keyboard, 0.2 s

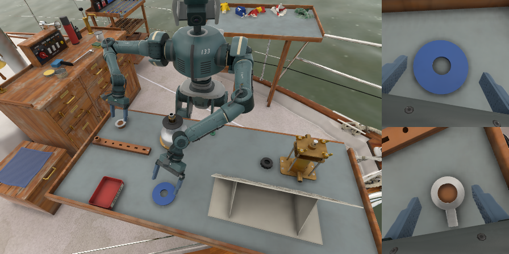R -446 768 778, -17 91 -38, -91 0 41, 77. L -151 777 373, -37 77 -52, -82 0 58, 110. Base. Camera 1724, -4 75 66, 100 5 0

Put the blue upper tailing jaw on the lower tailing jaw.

L> f2 s3
